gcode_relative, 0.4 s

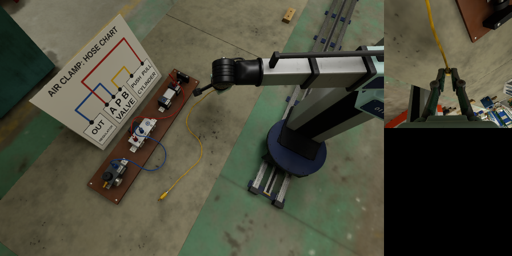R 312 -622 96, -38 -9 -92, -51 -81 29, 15. Base. Camera 773 -520 793, -34 -14 -93, -49 87 4

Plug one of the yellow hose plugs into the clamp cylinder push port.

G91 G1 X40.8 Y-25.4 Z10.0 A-9.5 B-10.2 C-8.7 S7.5
